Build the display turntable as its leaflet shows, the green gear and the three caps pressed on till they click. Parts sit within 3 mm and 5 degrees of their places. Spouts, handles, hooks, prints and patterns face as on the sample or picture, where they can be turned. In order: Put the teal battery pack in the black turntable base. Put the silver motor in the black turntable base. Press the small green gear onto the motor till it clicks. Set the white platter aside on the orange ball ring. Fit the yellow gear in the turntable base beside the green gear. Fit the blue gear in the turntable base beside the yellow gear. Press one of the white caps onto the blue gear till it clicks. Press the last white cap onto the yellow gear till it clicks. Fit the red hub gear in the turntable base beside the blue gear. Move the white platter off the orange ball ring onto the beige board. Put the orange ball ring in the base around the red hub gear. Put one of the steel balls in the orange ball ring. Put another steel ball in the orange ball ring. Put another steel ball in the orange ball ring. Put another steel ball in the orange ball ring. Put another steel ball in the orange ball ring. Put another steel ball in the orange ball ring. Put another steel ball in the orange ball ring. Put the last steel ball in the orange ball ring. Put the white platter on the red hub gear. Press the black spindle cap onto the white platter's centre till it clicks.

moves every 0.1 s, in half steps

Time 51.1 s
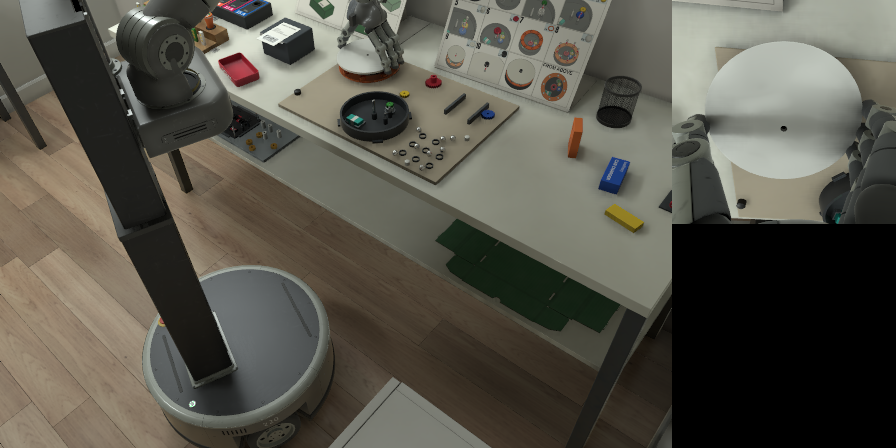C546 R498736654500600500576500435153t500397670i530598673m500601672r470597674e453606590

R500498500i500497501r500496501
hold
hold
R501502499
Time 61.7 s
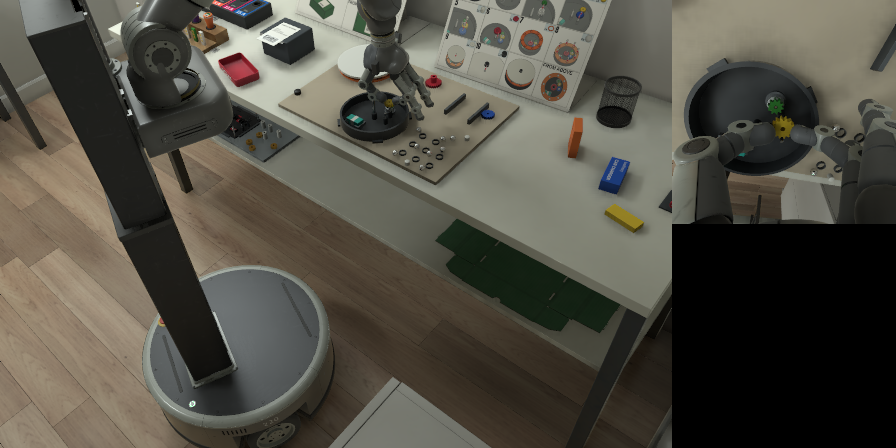C546 R510733587506600497589493454017t500478658i530598675m500518660r470596676e462582555

hold
hold
R500502500
R500506500
R500508500
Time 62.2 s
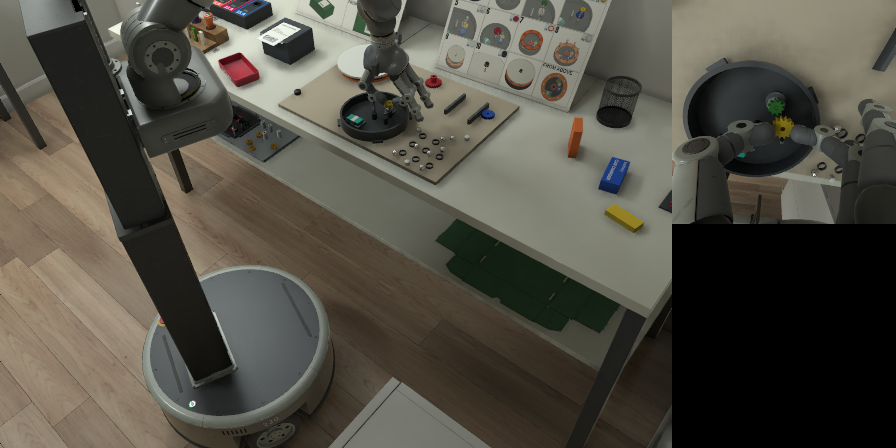C546 R510734587506600497589493454017t500478658i530598675m500518660r470595676e462583555

R501508499
R501510499
R500512500
R500512500
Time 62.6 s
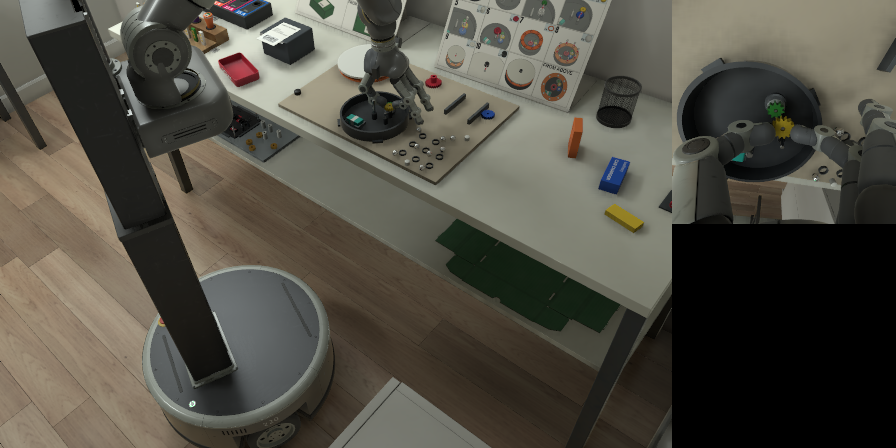C546 R510736587506600497589493454017t500478658i530598675m500518660r470595676e463584556

R500512500
R500510500
R500506500
R500502500
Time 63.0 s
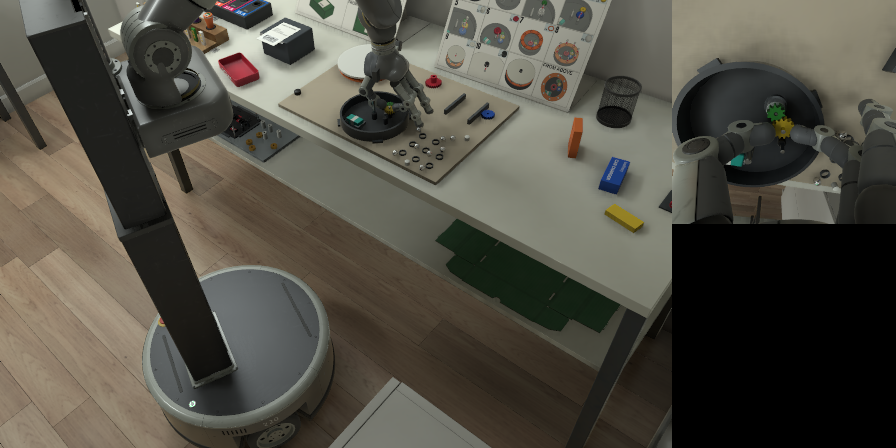C546 R510738587506600497589493454017t500478658i530598675m500518660r470595676e464586557

hold
R500500500
hold
Rt500505498m500493497
Rt500502499m500498499
Rt500499500m500501500
Rt500497500m500502500
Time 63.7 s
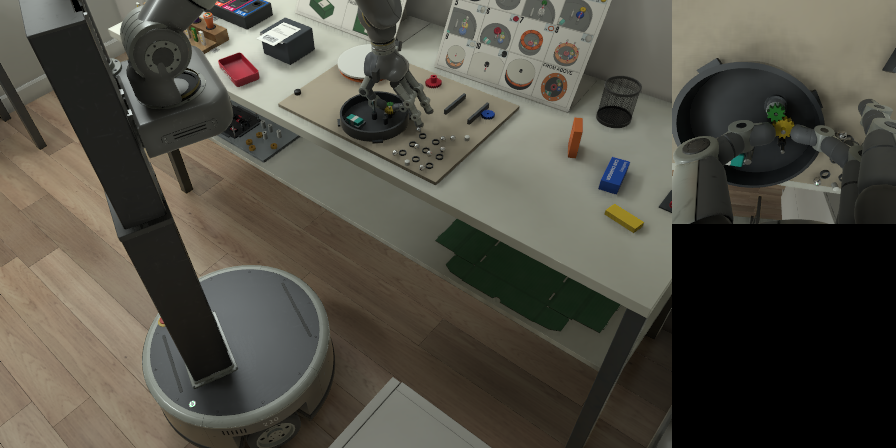C546 R510738587506600497589493454017t500478658i530598675m500518660r470595676e464586557

Rm500503500
Rt500498500i500509495m500503500r500510495
Ri500515491r500517491
Ri500515490m500502500r500521487
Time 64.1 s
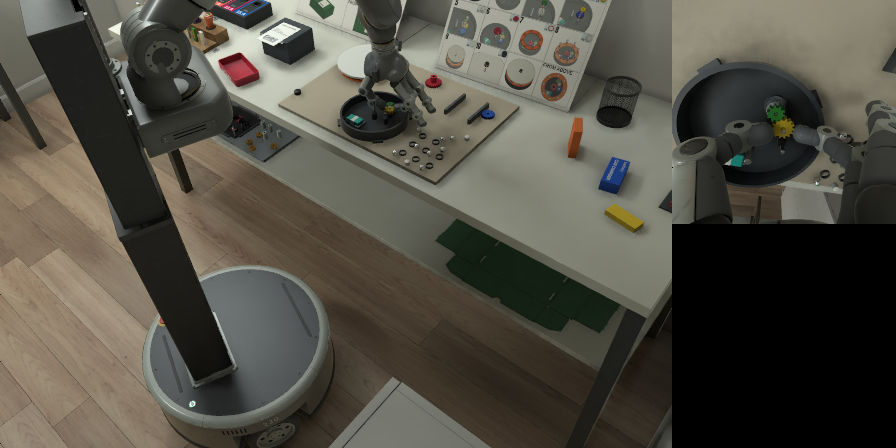C546 R510738587506600497589493454022t500476658i530608670m500521660r470607671e464586557

Ri500513491r500519487
R500492500i500512490r500512491
R504482499500498500500i500510492r500508493
R517472498500490500500i500507494r500504496
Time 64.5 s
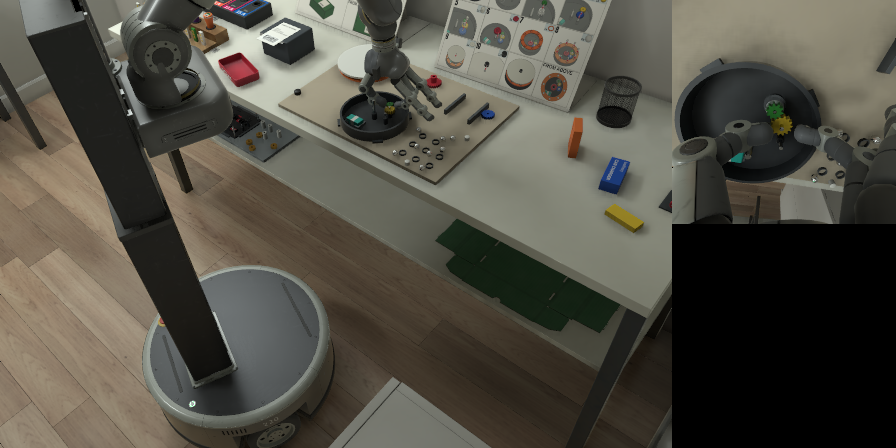C546 R511736587506600497590493456024t500475658i530622659m500522660r470621660e463585556

R535468497500480500500r500503497
R562476496500464500500r500503497
R582490494500450500500i500501499r500503497
R601498493500440500500r500503497
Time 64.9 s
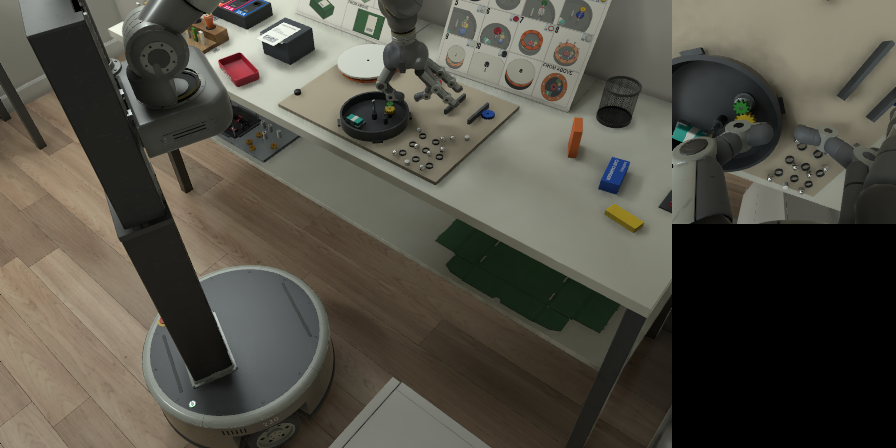C546 R523731586507600498598493480024t500475658i530624657m500522660r470619662e468587549

R613500492500434497500r500503497
R615500490502432496500r500503497
R612500490501432499500r500503497
R608504491501436499500r500503497e546582456
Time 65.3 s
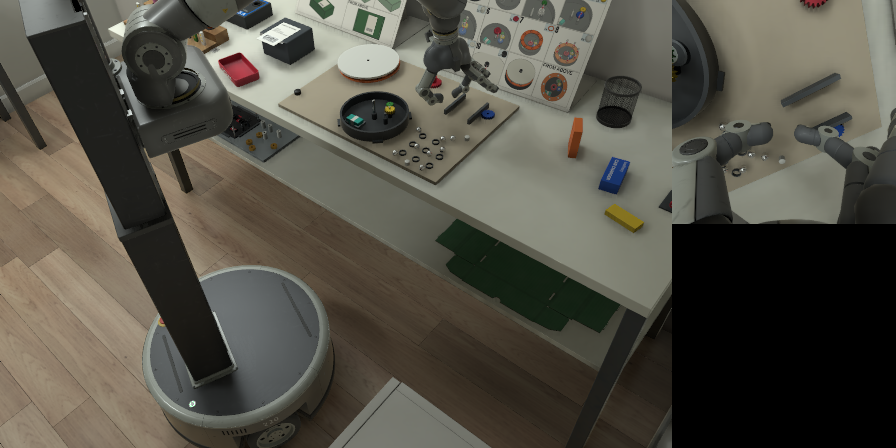C546 R551731584507600503593492536024t500475658i530624657m500522660r470617664e479601539

R603510493502438496500e543590467
R595518493502444496500r500505496e534594484
R584528495503450497500
R565530496501462499500
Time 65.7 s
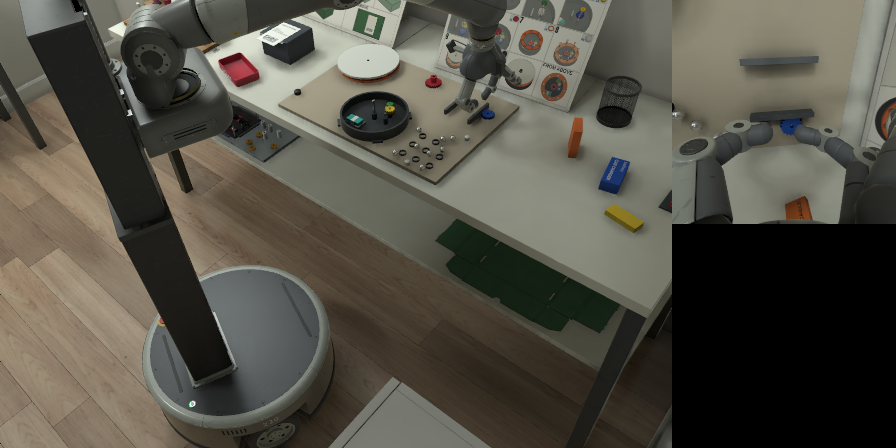C546 R569735583506600507573491567024t500475658i530624657m500522660r470619663e487622535

R544524497500474497500r500505496
R524512499502486496500r500504496
R508504500500494497500
Rr500504496
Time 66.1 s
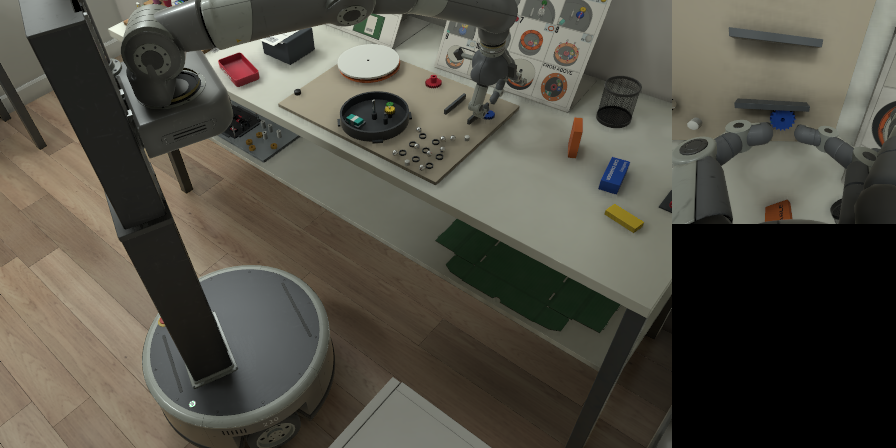C546 R575739582506600508564490576024t500475658i530624657m500522660r470621660e489632538

hold
hold
R500498500
hold
R501498501
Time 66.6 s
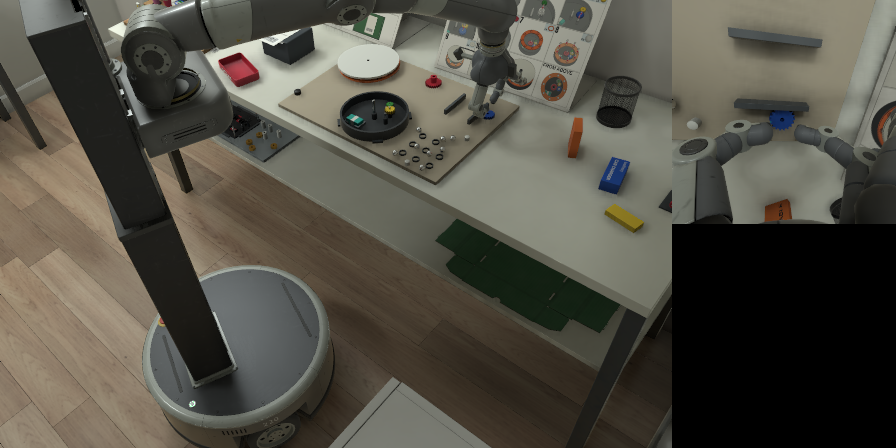C546 R575739582506600508564490576024t500475658i530624657m500522660r470621660e488632538

hold
hold
Rr500505496
hold
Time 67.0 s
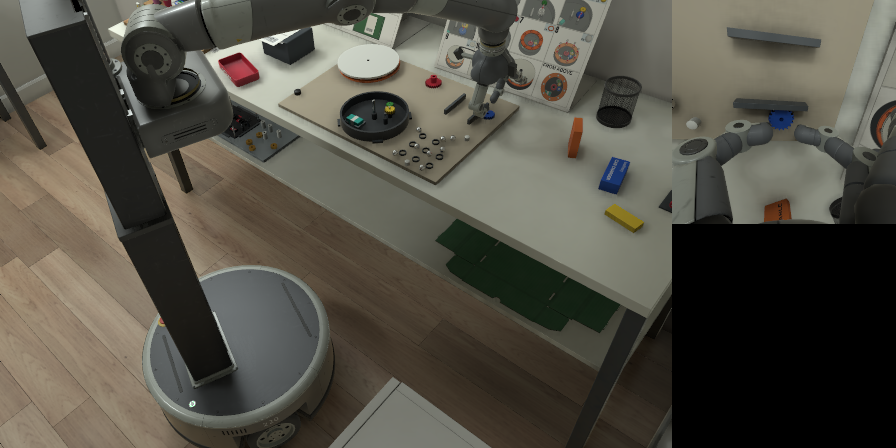C546 R575739583506599508564490576024t500475658i530624657m500522660r470623658e488632538

Rt500496500m500505500r500503497
R500506500t500494500m500506500
R500512500
R500518500
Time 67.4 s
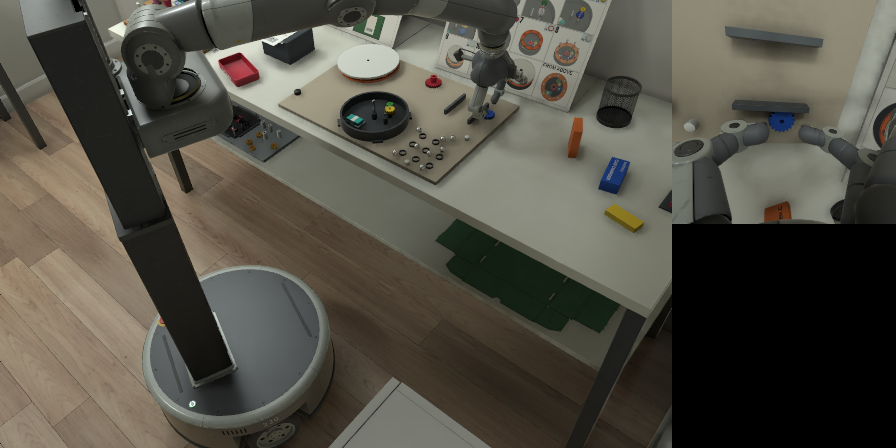C546 R575740583506600508564490576033t500471658i530624657m500527660r470625657e489633538

R500518500
R499518501
R500516500
R500510500
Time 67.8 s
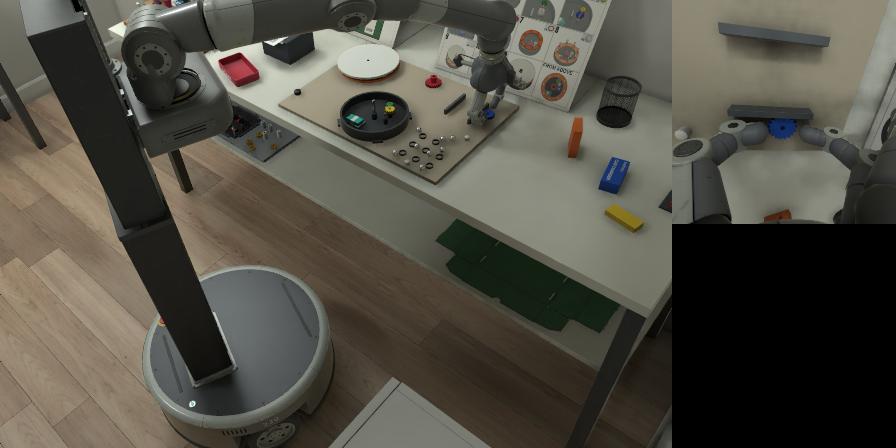C546 R575744583506600508564490576035t500470658i530624657m500528660r470625657e489636539

R500506500
R500502500
hold
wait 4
R499502499
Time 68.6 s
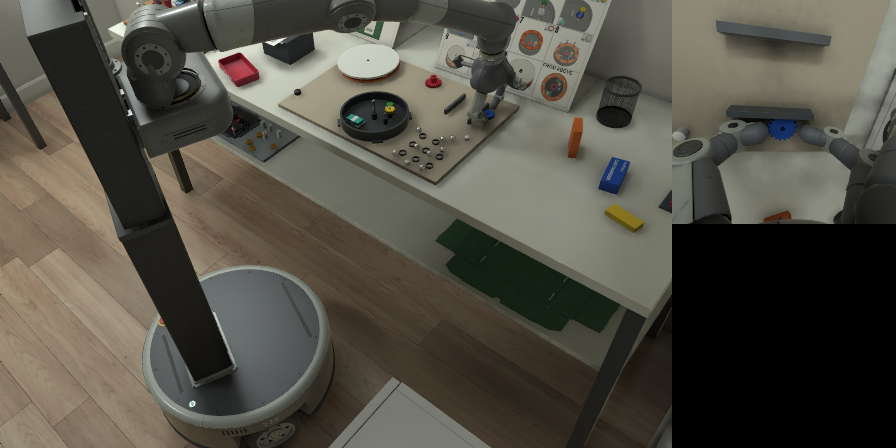C546 R575745583506599508564490576035t500470658i530624657m500528660r470625657e489637539

hold
R500500500
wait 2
Rt500506500m500496500
Rt500507500m500495500
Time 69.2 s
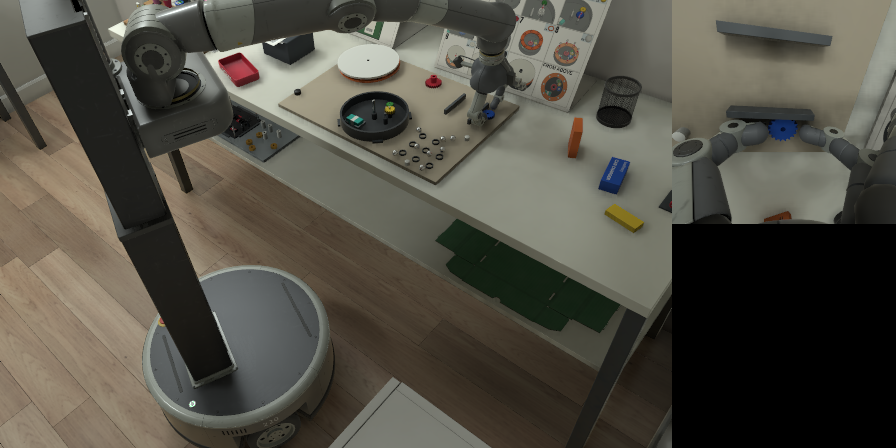C546 R575745583506599508564490576034t500470658i530624657m500527660r470625657e489637539

Rm500495500
Rm500495500
Rm500495500
Rt500498500m500498499r500499501
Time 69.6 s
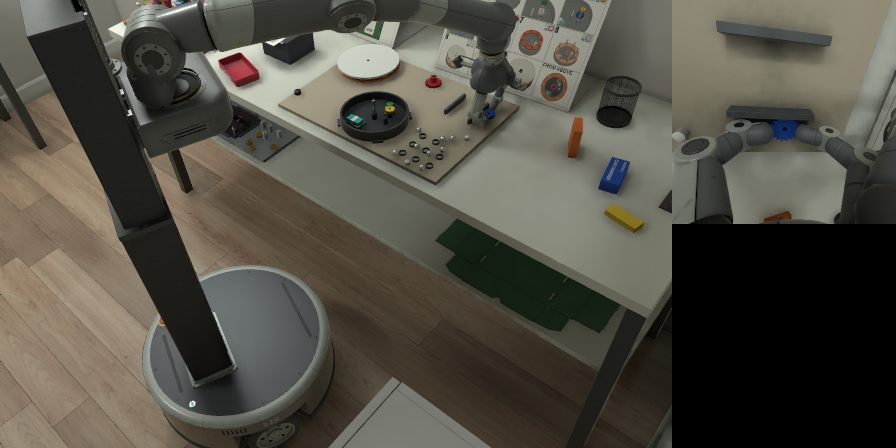C546 R575745583506599508564490576025t500476658i530624657m500523661r470625657e489637539

Rt500500499i500495504m500494497r500495504
Rt500503497i500493506m500491495r500493506
Ri500492506r500493506
R500492500t500506498i500492506m500490496r500492506
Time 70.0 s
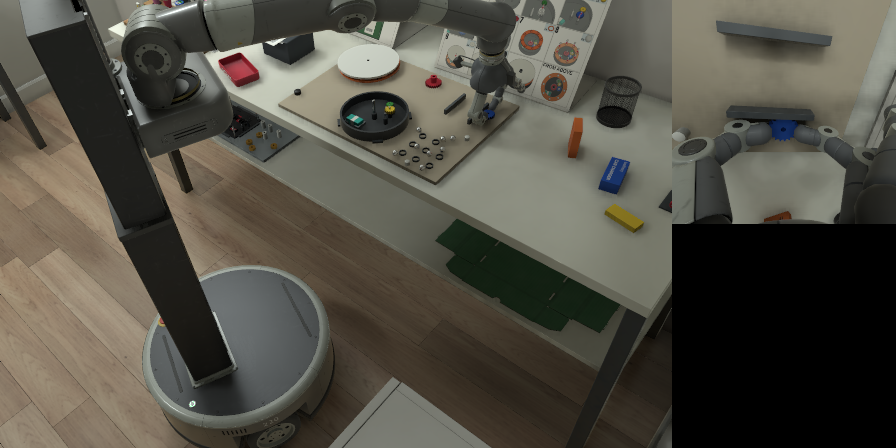C546 R575745583506600508564490576025t500474657i530619662m500522660r470619662e489637539

R500482500i500492506r500492506
R497464500i500492505r500492506
R490450498500504500500t500507497i500492505r500492505
R473450498500510500500i500492505r500492505
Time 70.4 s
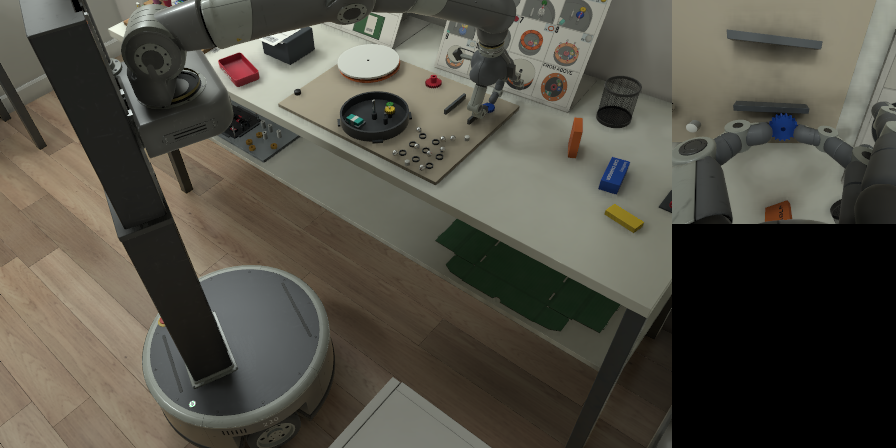C546 R574738583507599508565490576024t500474658i530609668m500522660r470610668e488630537

R453458497500516500500i500492505r500492505
R431472500499524501500i500492505r500492505
R412486498500530503500i500491504r500493504
R398496497500536503500e471414487
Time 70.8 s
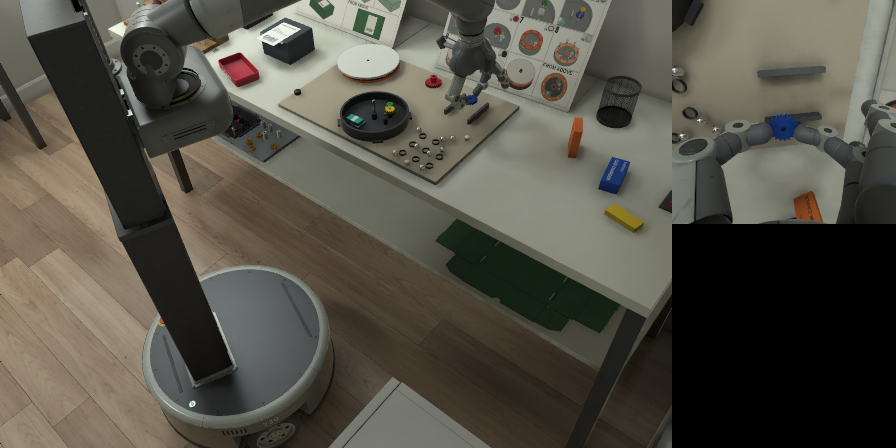C546 R560731582508599506577490563024t500475658i530600674m500522660r470600674e484610533

R387498497500540503500i500495502e465416498
R381500497498540504500e461422512
R380502498498542504500e457430522
R381502497498542504500e455436529
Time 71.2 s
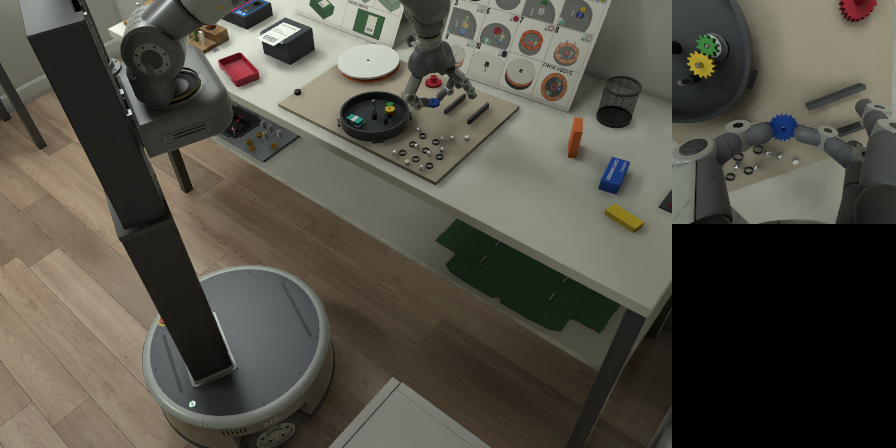C546 R538731581508600504591491541024t500475658i530595676m500522660r470598675e475592535

R383502496498540504500e454442533
R397504496498536504500e460454533
R412508498500530503500e468468530
R439510500500522503500e480482522
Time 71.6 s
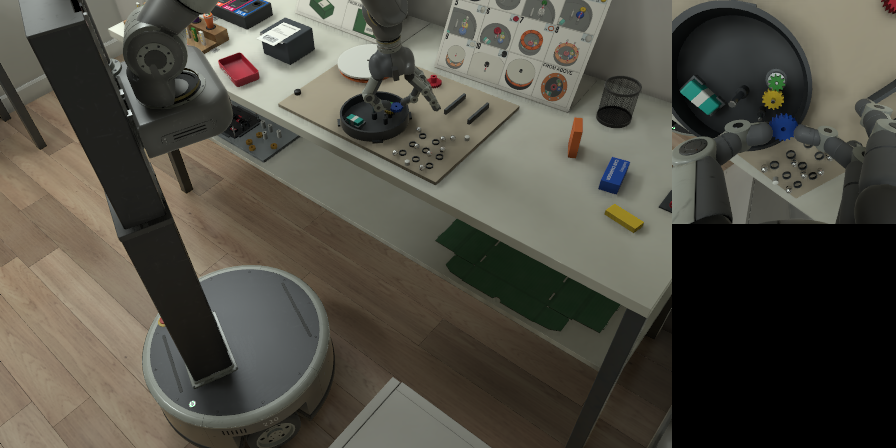C546 R512732580508600501599492510024t500475658i530595676m500522660r470598675e466581542

R463508499499514501500
R483504500499506501500
hold
R499500499500500503500
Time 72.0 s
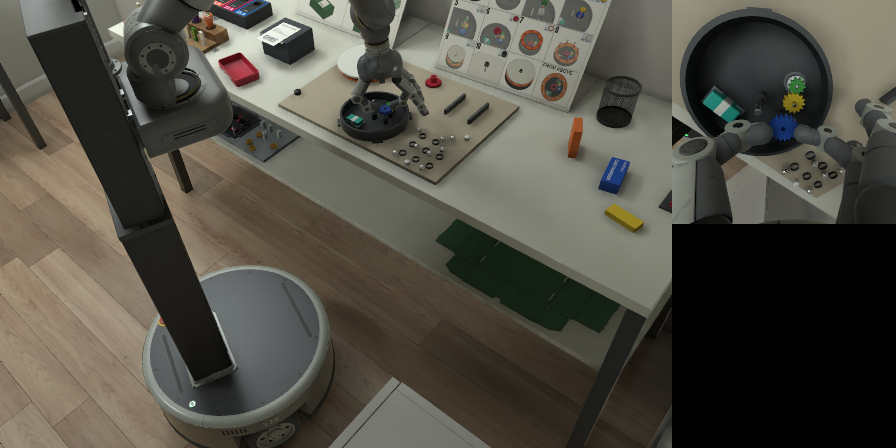C546 R507733580507600500600493503024t500475658i530595676m500522660r470598675e464580545

hold
hold
R500502503
R500506503
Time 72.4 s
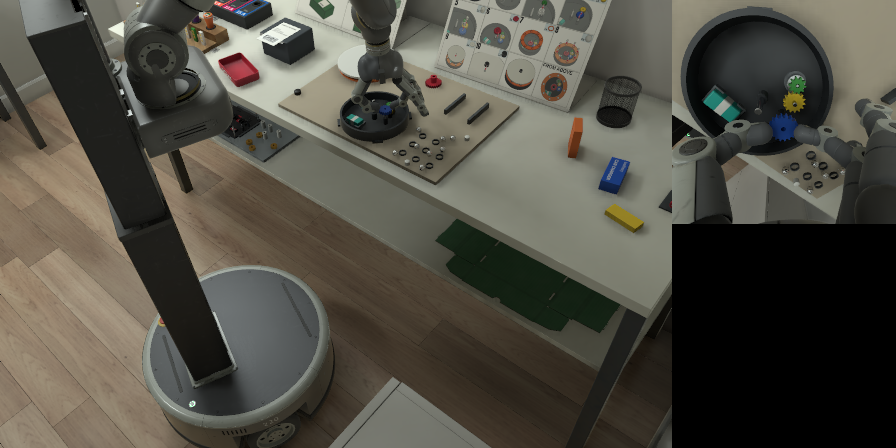C546 R507733580506600500600494503024t500475658i530595676m500522660r470598675e464580544

R500508500
R500508500
R500510500
R500512500
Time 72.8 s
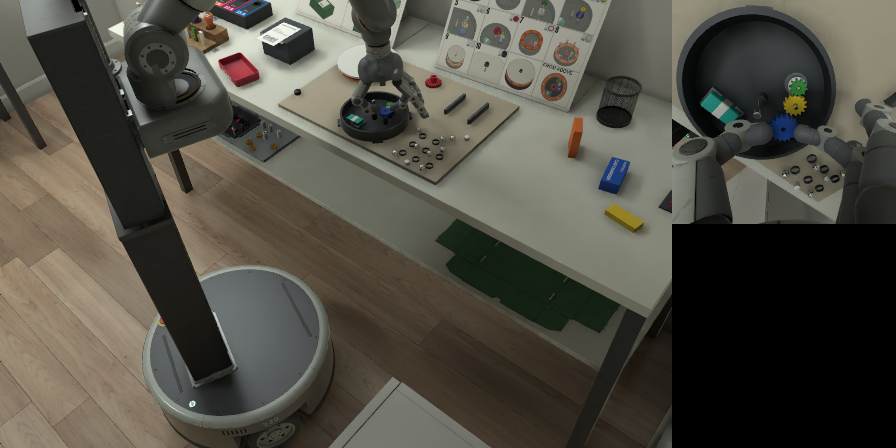C546 R507735580506600500600494503024t500475658i530595676m500522660r470598675e465582545

R500514500
R500512500
R500510500
R500506500
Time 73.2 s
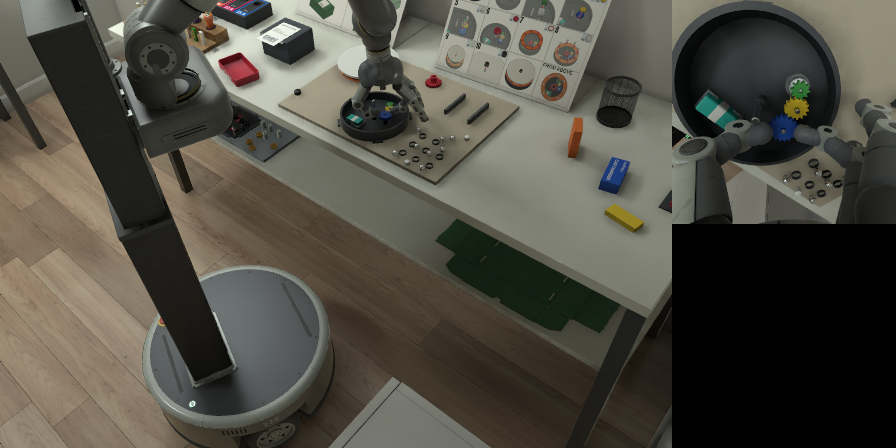C546 R507738580506600500600494503024t500475658i530595676m500522660r470598675e466584546

hold
R500500500
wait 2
Rt500503499m500495498r500499500
Rt500500499m500499500r500499500
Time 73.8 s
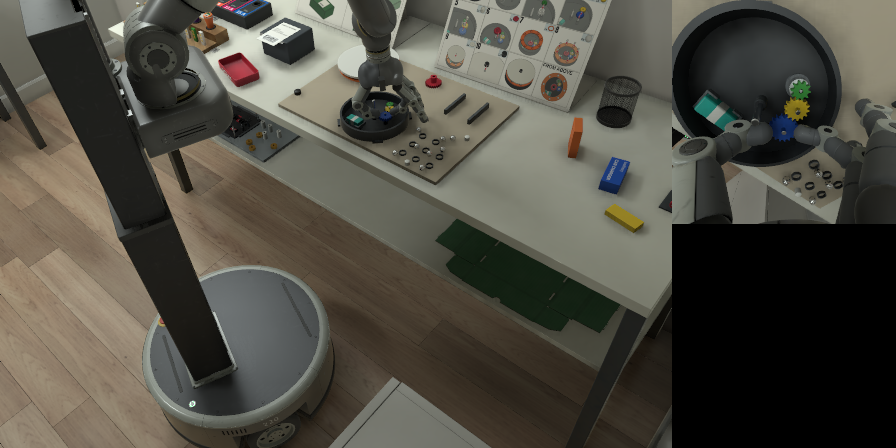C546 R507738580506600500600494503024t500475658i530595676m500522660r470598675e467584546

Rt500498500m500502500r500501500
Rt500497500m500503500r500501500
Rt500497500m500504500
Rt500498500i500514493r500512493
Ri500517491r500519488
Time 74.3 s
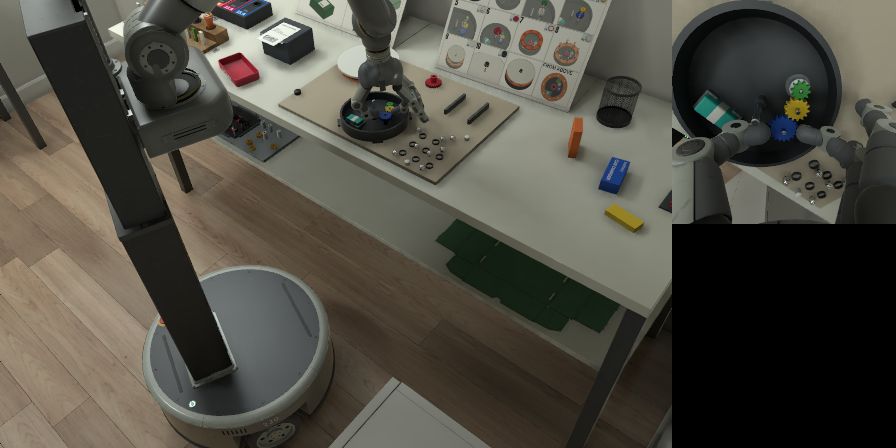C546 R507738580506600500600494503030t500472658i530597675m500525660r470600674e467584546

Ri500521488r500519487
R500496500i500518488r500514489
R500488500i500513490r500508493
R502482490500502500500r500506495
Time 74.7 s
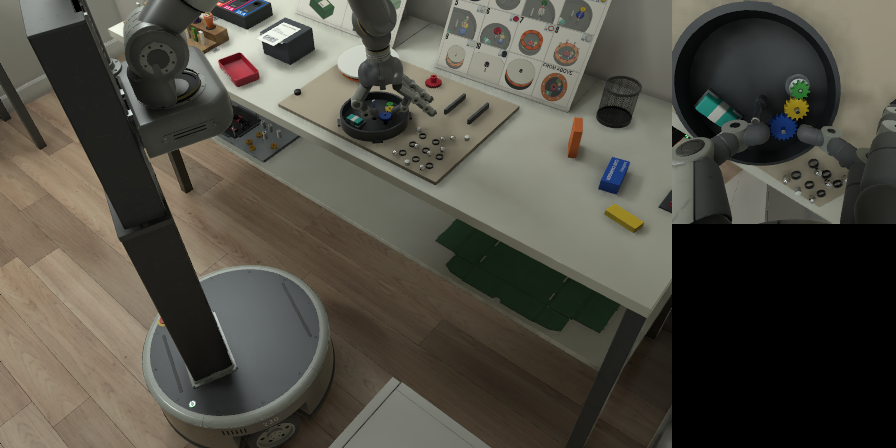C546 R507738580506600500600494503031t500472658i530619662m500526660r470619661e466583546

R505482479500504500500t500501500i500504496r500504497
R510486461500506500500i500504496
R516494441499508501500i500504496
R522498424500510503500i500503497
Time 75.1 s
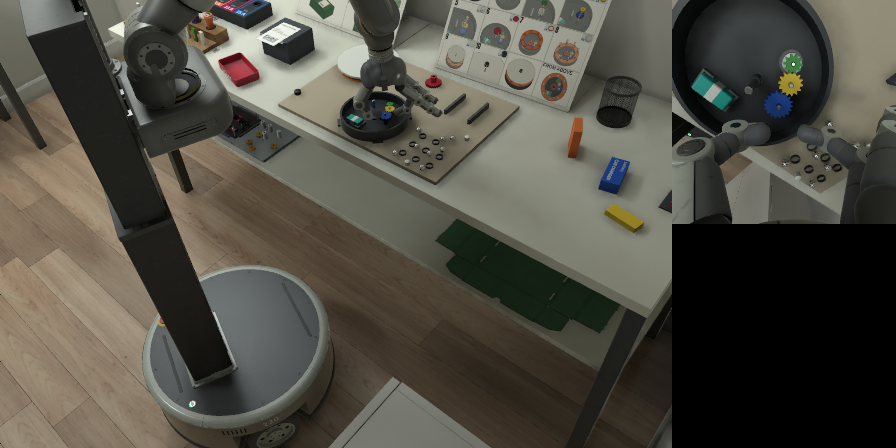C546 R509734572506600500600494499030t500472658i530621660m500526660r470624657e465580541

R525500413500514503500
R525500407501514501500
R524502406501514501500i500503497e510504432
R522506413500514503500r500501499
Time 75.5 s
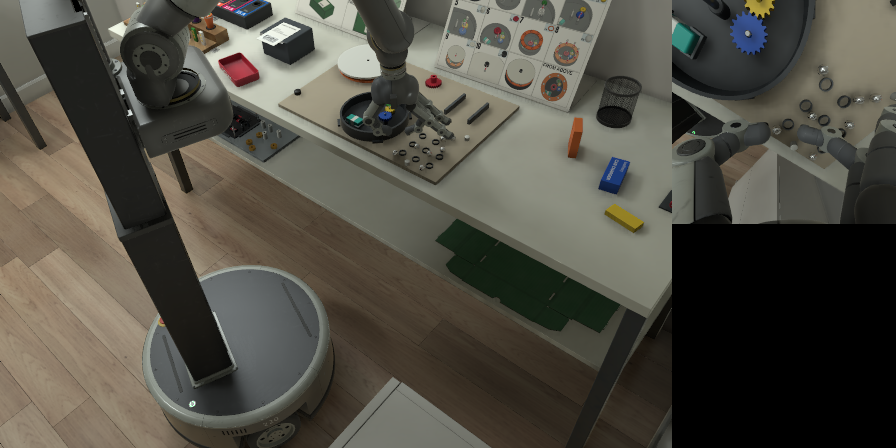C546 R515735552505600500599495489030t500472658i530620662m500526660r470624658e468580527

R519514427500512503500i500503497
R515516449499508501500i500503497
R509514466500504500500i500506495
R505508482500502500500
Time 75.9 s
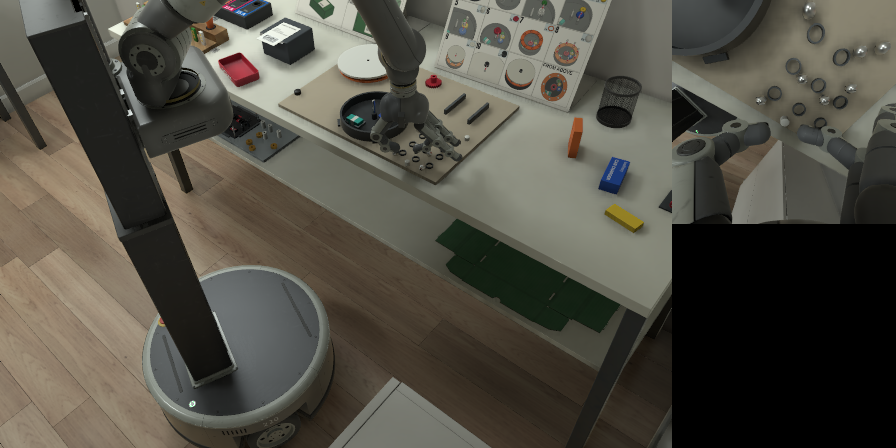C546 R518738540503600500598497482030t500472658i530618663m500526660r470623658e470583519

hold
R501500499
hold
R500500500
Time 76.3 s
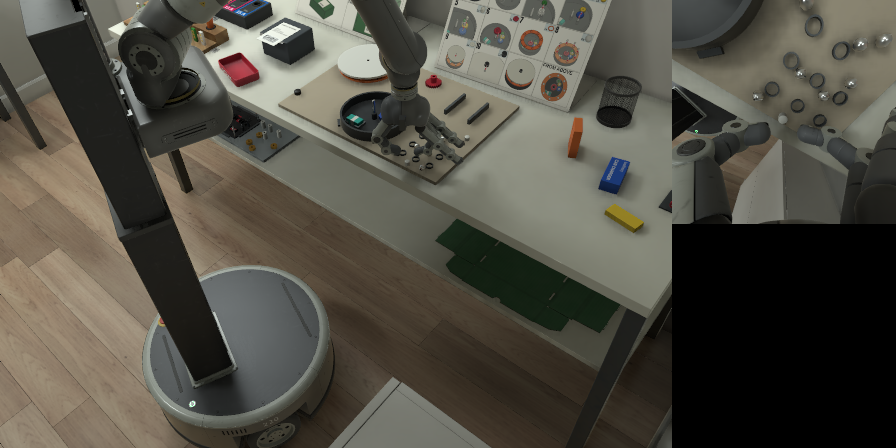C546 R518738539503600500598497482030t500472658i530624657m500526660r470623658e470584519

R500502500t500505500m500494499
R500508500
R500514500
R500518500t500503500m500496500
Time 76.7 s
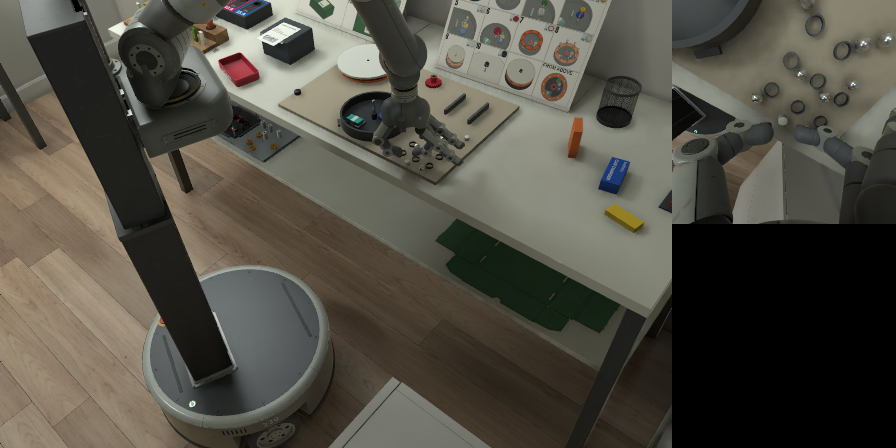C546 R518739539503600500598497482022t500476658i530624657m500521660r470623658e471585519

R500520500t500503500
R500518500
R500512500t500500499m500498499r500501499
R499508501t500501500m500499500
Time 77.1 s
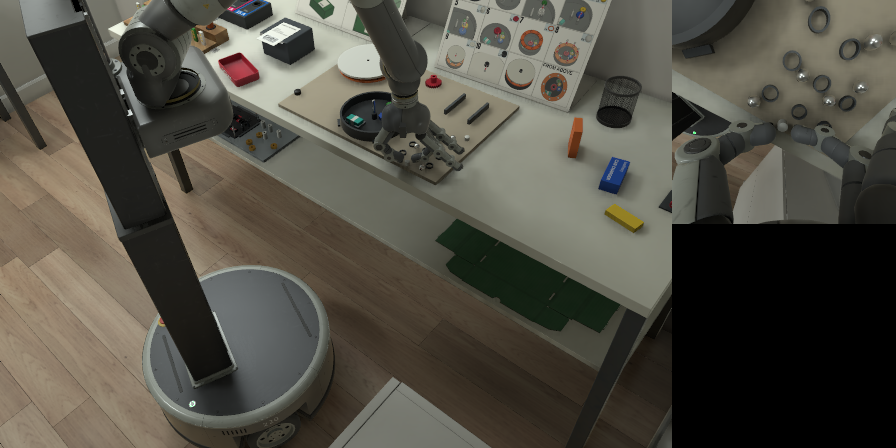C546 R518743539503600500598497482016t500479658i530624657m500518660r470623658e473587520

Rt500501500m500497499
Rt500503499i500496503m500494498r500498502
Rt500501500i500500499m500501500r500503497
Rr500503497
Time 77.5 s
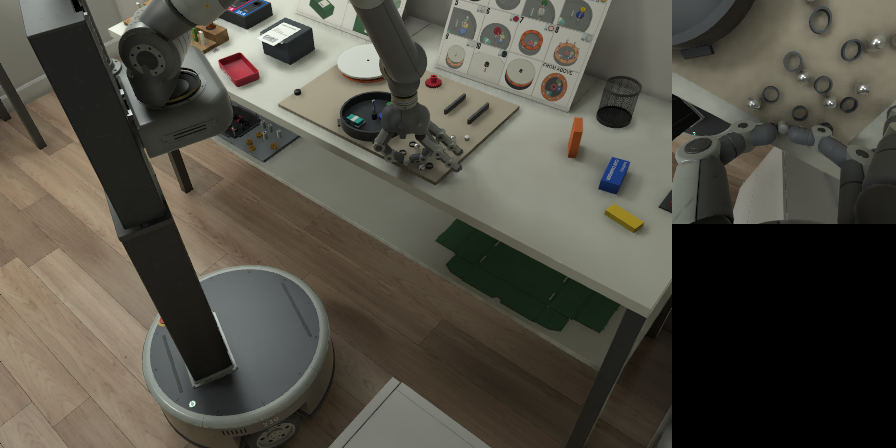C546 R518744539503600500598497482011t500480657i530621660m500514658r470622660e473588520

Ri500503497m500504502
Rt500504500m500496501
Rt500505500m500496500
Rt500505500m500495500
